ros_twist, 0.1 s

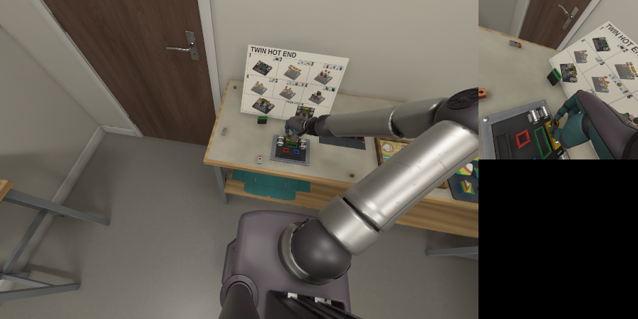R 544 11 50, 4 1 -100, 81 58 4, 4, tips 15 33 124, 16 59 125, 7 45 63, -10 43 56, -22 42 51. Base. Camera 6 162 790, 46 7 -88, 14 -99 0

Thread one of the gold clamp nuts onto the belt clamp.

twist: {linear: {x: 0.000, y: 0.000, z: -0.019}, angular: {x: 0.00, y: 0.00, z: 0.00}}
gripper: {position: 0.000}
thumb: {thumb_x: 0.000, thumb_y: 0.000, thumb_z: 0.000}
index: {index_x: 0.000, index_y: 0.000, index_z: 0.000}
middle: {middle_x: 0.000, middle_y: 0.000, middle_z: 0.000}
ring: {ring_x: 0.000, ring_y: 0.000, ring_z: 0.000}
little: {little_x: 0.000, little_y: 0.000, little_z: 0.000}
cmd_vel: {linear: {x: 0.000, y: 0.000}, angular: {z: 0.00}}
